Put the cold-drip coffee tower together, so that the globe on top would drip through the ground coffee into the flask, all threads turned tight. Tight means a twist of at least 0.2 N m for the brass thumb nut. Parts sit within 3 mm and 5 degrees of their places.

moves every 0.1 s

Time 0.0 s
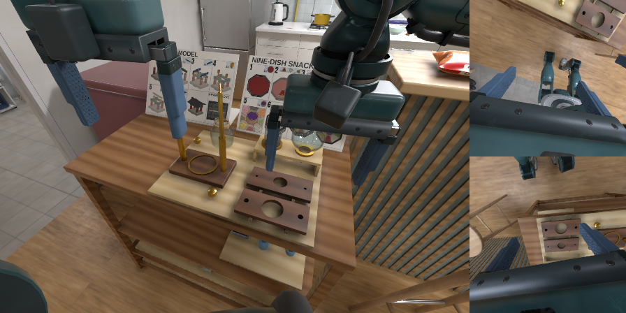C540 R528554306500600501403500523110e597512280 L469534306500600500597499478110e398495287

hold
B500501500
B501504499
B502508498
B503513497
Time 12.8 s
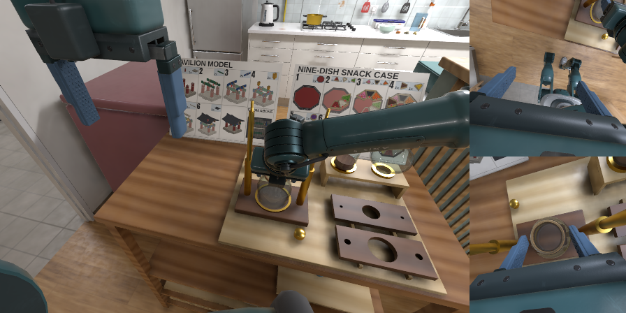C540 R526595345513584553597500477074e585522291 L469534306501600500597499478110e398495287

R498486491
R498480487500501501500
R500479483499503502495
R508487475497509506500
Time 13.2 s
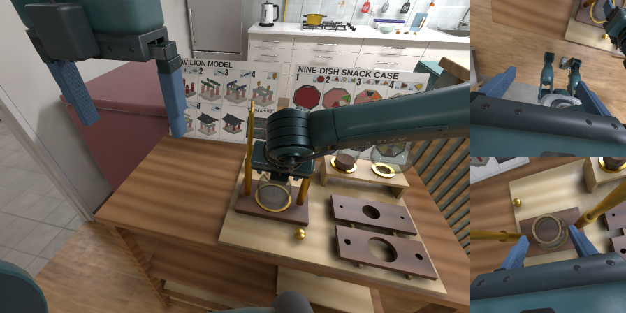C540 R526589341513584553597501476074e587518289 L469534306501600500597499478110e398495287

R519497467496516510494e525496486
R531509463494522513500e534503482
R539517463493526515494e542512477
R543523465491530516500e545518473
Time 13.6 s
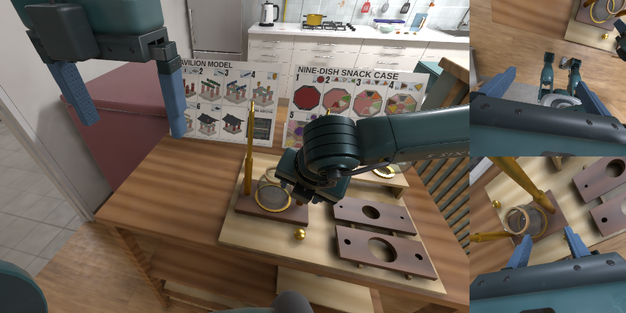C540 R538590325510590542583515447058e601519281 L469534306501600500597499478110e398495287

R546524468490533516494e543520468
R547523472489535514500
R548522474489536513494
R549521475489536511500
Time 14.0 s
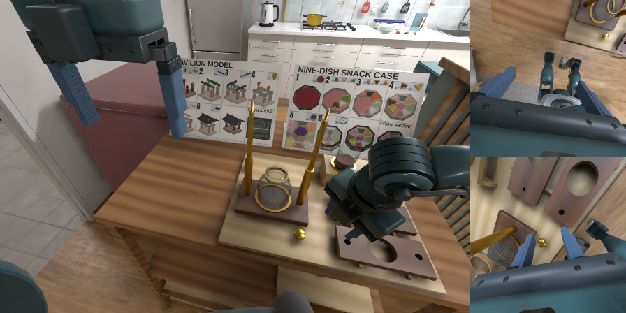C540 R558600312506597524542519411046e619528265 L469534306501600500597499478110e398495287

R548520475489535509495
R543520477489533507500e520512464
R535521480490530505500e513509473
R523518487492523503500
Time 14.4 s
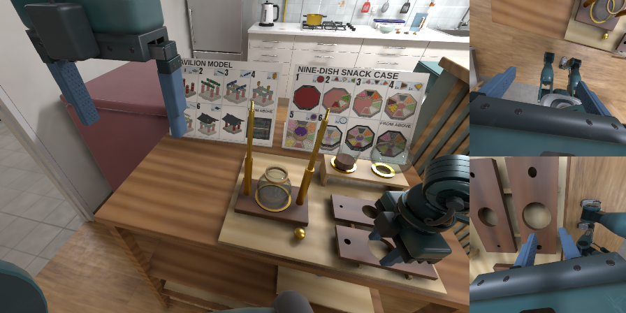C540 R576609302502600506492506400041e628534250 L469534306501600500597499478110e398495287

R513514492494516501500
R506508497497509500500
hold
hold
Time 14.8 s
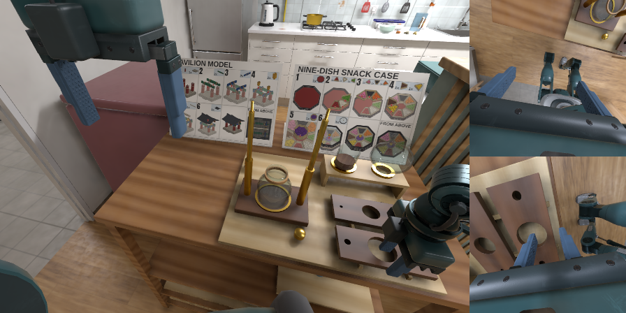C540 R580613300501600500477501403041e629536248 L469534306501600500597499478110e398495287

hold
R499505499500499500500
R499510498500499501500
R500512498
R500511499
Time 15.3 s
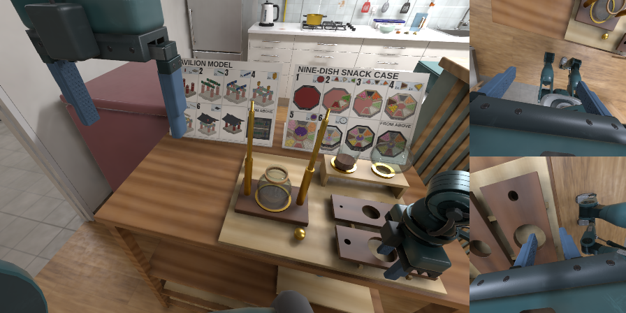C540 R580616300500600500477500403041e629537248 L469534306501600500597499478110e398495287

R500507500
hold
hold
R500500500500500500460
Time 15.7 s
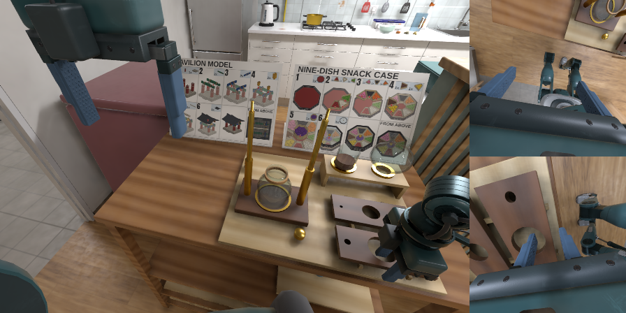C540 R580618300500600500477500403041e629538249 L469534306501600500597499478110e398495287

hold
hold
hold
hold
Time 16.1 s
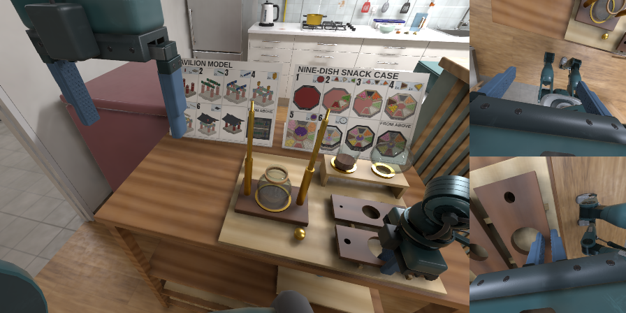C540 R580618300500600500477500403011e629538249 L469534306501600500597499478110e398495287

hold
hold
hold
R499492500
R499482500
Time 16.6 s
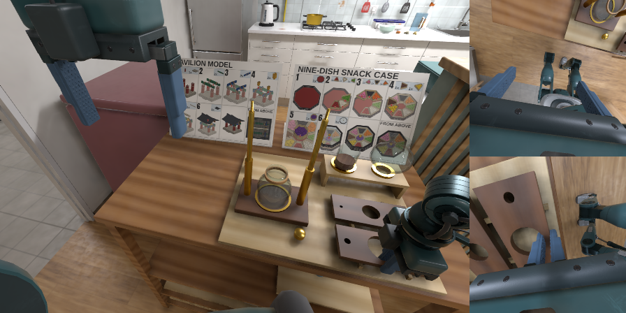C540 R580618300500600500477500403010e629538248 L469534306500600500597499478110e398495287

R496470501
R490461503
R482454505e494478509
R475452507
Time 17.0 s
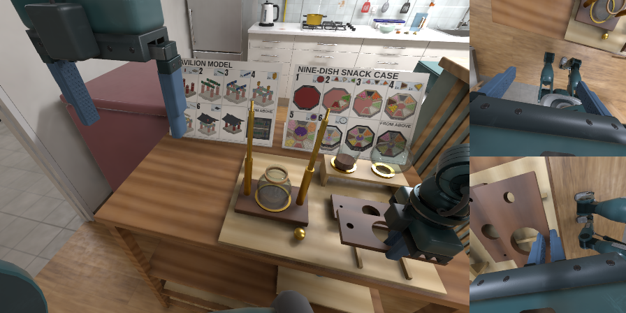C540 R575601301500600501477501403010e628531249 L469534306500600500597499478110e398494287

R470452509
R468454509
R467455508
R467454508500500500500
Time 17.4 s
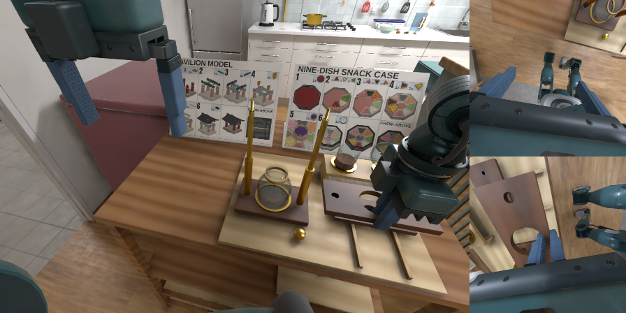C540 R562581304500600500477501403010e621521259 L469534306500600500597499478110e398494287

R467454508
R467454508e474471519
R467454510
R468454514
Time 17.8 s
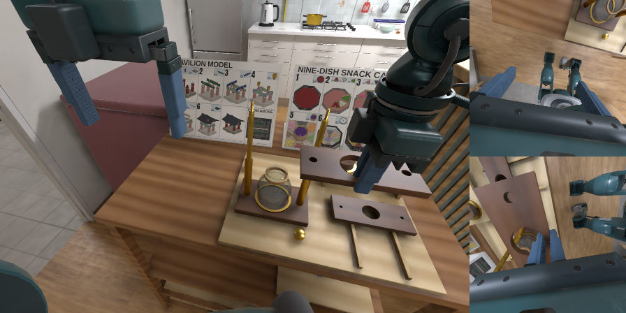C540 R548561308500600500477500403010e610510267 L469534306500600500597500478110e398495287

R468458519
R468461525e460474517
R468468533e455475516
R469475538e453484518
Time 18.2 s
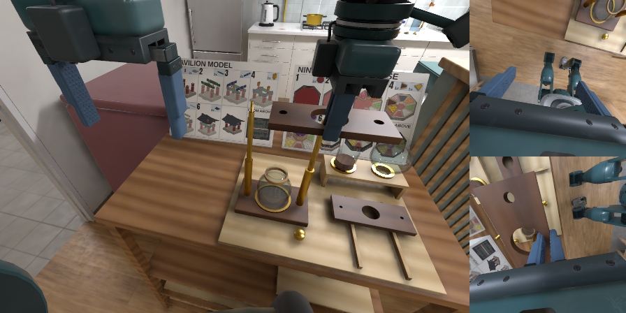C540 R534544319500600500477500403010e593499275 L469535306500600500597500478110e398495287

R474489539
R480500537
R488508528
R495511517
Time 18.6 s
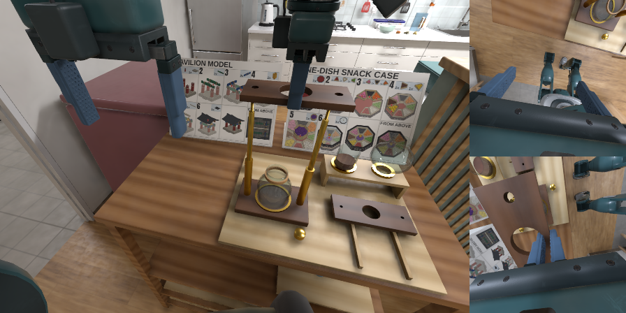C540 R525541332500600499477500403010e578499283 L469534306500600500597499478110e398494287

R499508508
hold
hold
hold
R501504501
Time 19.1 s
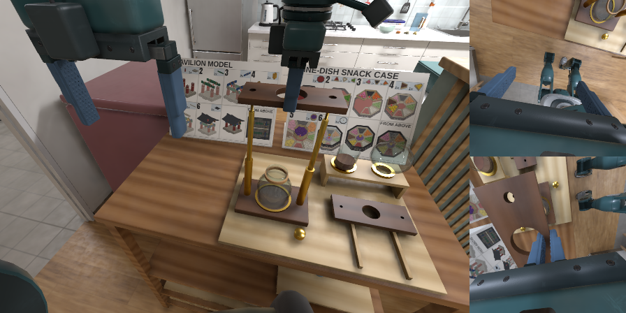C540 R524544336500600500477500403010e577501284 L469534306501600500597499478110e398494287

R501507502
R500509501501501500500
R500509500
R500511500
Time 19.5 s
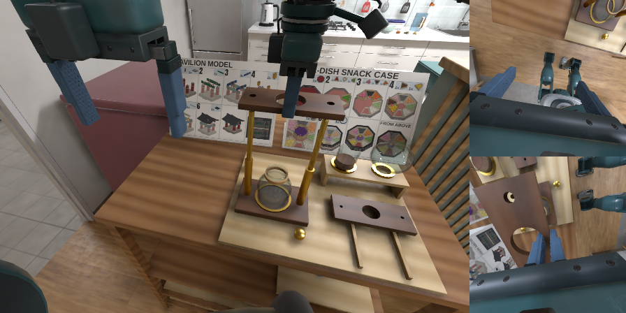C540 R524547336500600501477501403010e578502284 L469534306501600500597499478110e398495287

R500513500
R500513500
R500510500
R500508500
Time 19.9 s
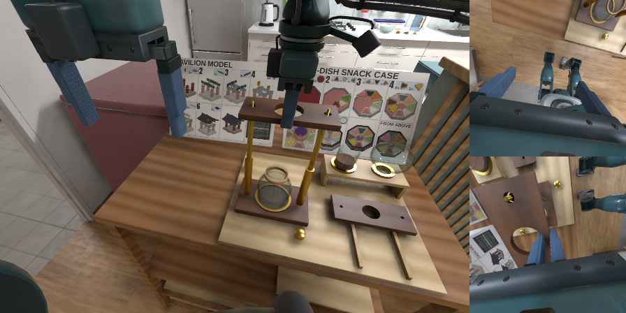C540 R524553336500600501477501403010e580504285 L469534306501600500597499478110e398495287

R500507500
R500504500
hold
hold
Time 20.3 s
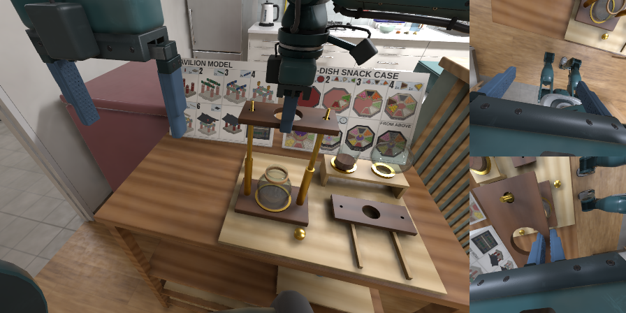C540 R524555336500600501477501403010e580504285 L469534306501600500597499478110e398495287

R500505500
R500511500499499500500
R500517500
R500522500
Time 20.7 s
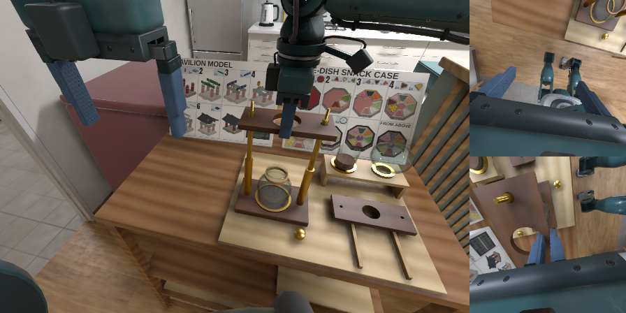C540 R524559336500600500477500403010e580506286 L469534306501600500597499478110e398494287

R500526500
R500527500
R500527500
R501528500
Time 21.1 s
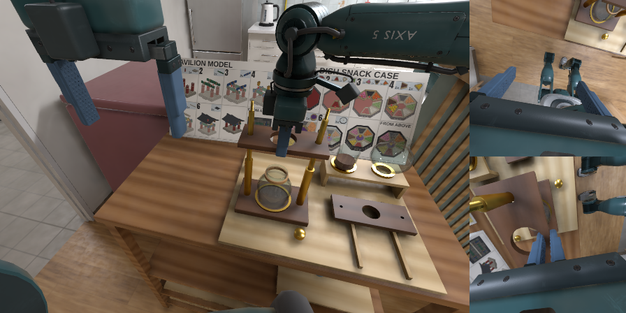C540 R524571336500600500477500403010e582511288 L469534306501600500597499478110e398494287

R500527500
R500526500
R500520500
R500514500
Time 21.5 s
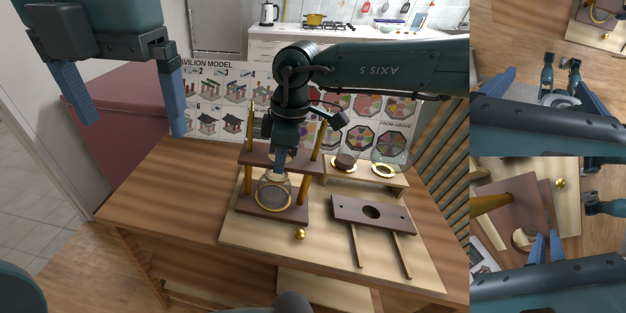C540 R524581336500600500478500403010e582516290 L469534306501600500597499478110e398495287

R500510500
R500508500
R500505500
hold
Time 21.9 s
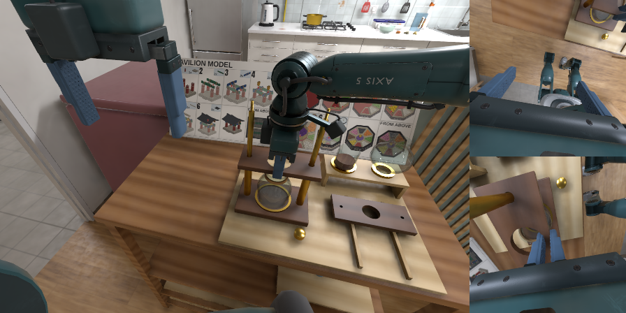C540 R524585336500600501477501403010e583517290 L469534306501600500597499478110e398495287

hold
hold
R500501500500500500525
hold
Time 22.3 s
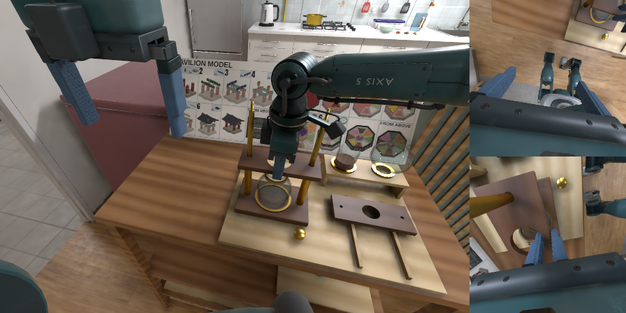C540 R524585336500600501478501403019e583517290 L469534306501600500597499478110e398495287

hold
hold
hold
hold
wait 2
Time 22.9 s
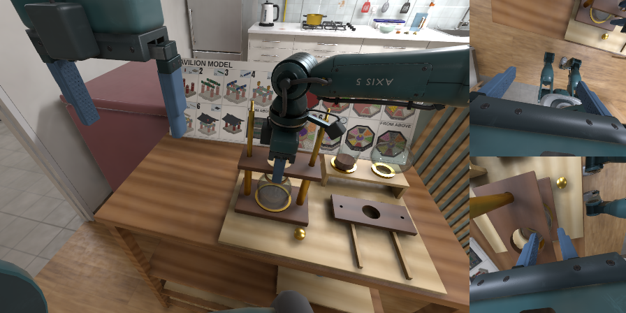C540 R524585336500600501477501403035e583517290 L469534306501600500597499478110e398494287

R500493500
R500484500
R501474504500494500500
R504469509501487500507
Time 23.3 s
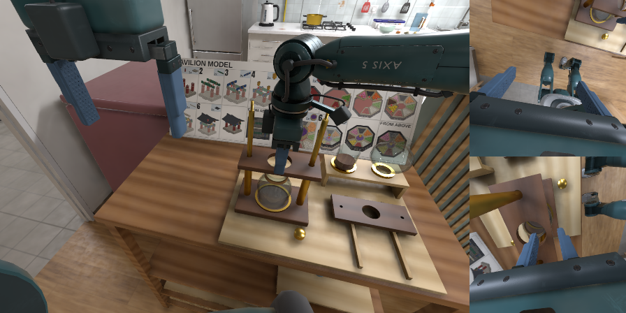C540 R525579337500600501481501402035e583515289 L469534306501600500597499478110e398495287

R508465520502482500500
R514466531502478500511
R520472540503474500500
R525480543503472500508
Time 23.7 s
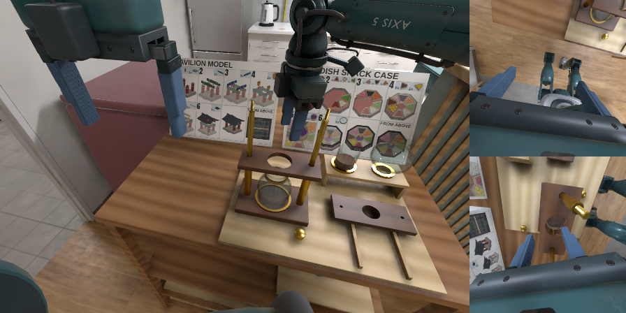C540 R530565349499600504513504401050e580513290 L469534306501600500597499478110e398495287

R532492541504467499500
R538503537505462499507
R543513530506459498500
R545521523506458497504
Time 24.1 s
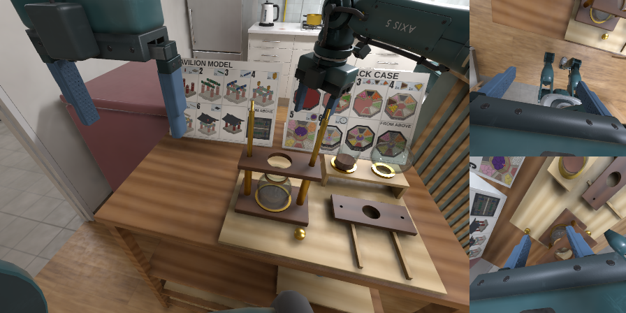C540 R546565364497600508562508422065e579519292 L469534306501600500597499478110e398494287

R546525515506458496500
R547527509506459496503
R546529504506460496500
R543530500506461495500
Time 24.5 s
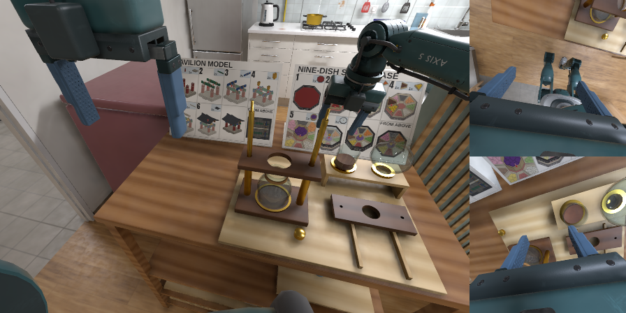C540 R568578368496599515598507479072e591526289 L469534306501600500597499478110e398495287

R537528499506463495500
R529526499505467495500
R519521500504474495500
R510515500503482497500
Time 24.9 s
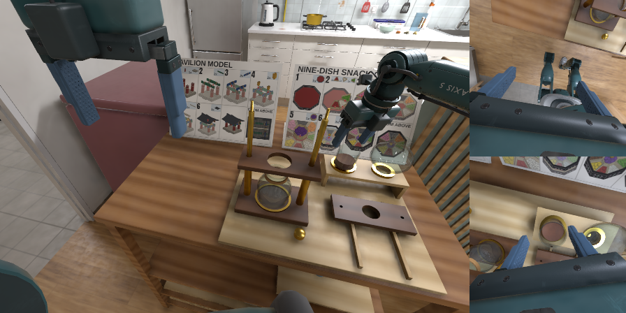C540 R579588368495598519597500524072e600533285 L469534306501600500597499478110e398495287

R505507500502491498500
R502502500
R500500500500500500500
hold
R499501500
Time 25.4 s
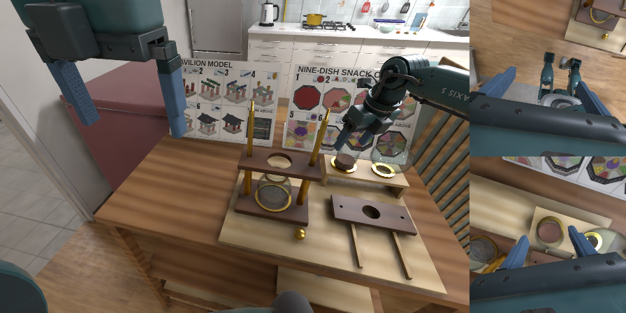C540 R580590368495598520596499528072e601534284 L469534306501600500597499478110e398495287

R500506499
R502512497e503502499
R502517497e503504499
R501519498
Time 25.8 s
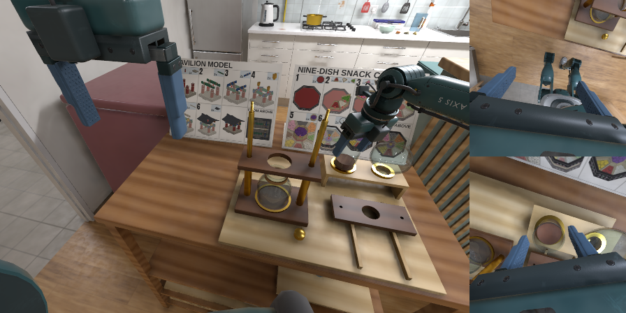C540 R581594367495598520596499528072e602535284 L469534306500600500597499478110e398495287

R501518499
R500514500
R500508500
hold
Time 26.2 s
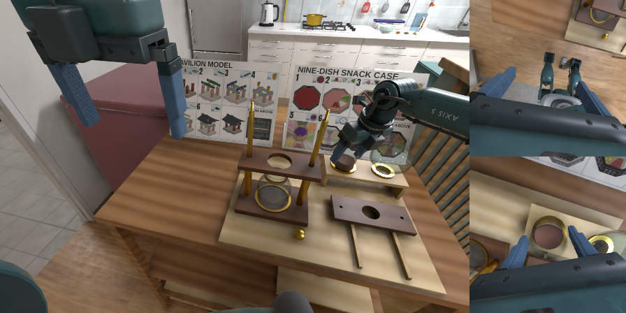C540 R581600367495598520596499528072e602538284 L469535306500600500597499478110e398495287

hold
R500499500500500500479
hold
hold
hold
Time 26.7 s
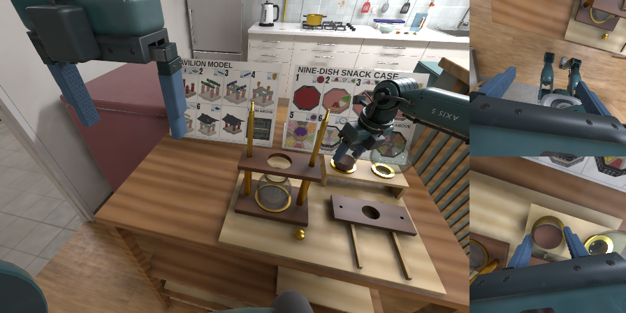C540 R581600367495598520596499528056e603538284 L469535306501600500597499478110e398495287

hold
hold
R500500500500500500493
R500500500500500500504
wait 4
R500493500
R500484500
R500476500
